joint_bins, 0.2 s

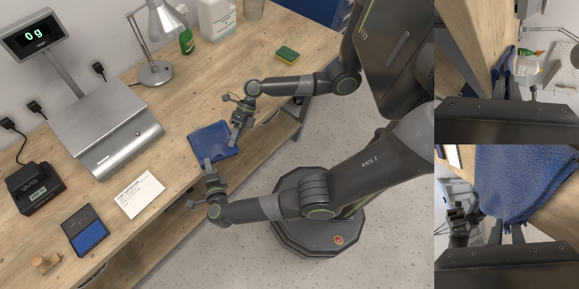R joints -1 -12 89 33 -68 18, 461 -19 929, 36 66 -66, -32 -58 -75, 16. L joints 25 5 37 94 -70 -27, 551 59 928, 26 -94 -21, 5 -20 98, 6. Torso joints 940. Camera 444 473 1743, 8 -51 -85, -100 -2 -8

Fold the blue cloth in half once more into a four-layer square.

128 128 129 126 126 129 56 128 128 127 128 128 128 17 128
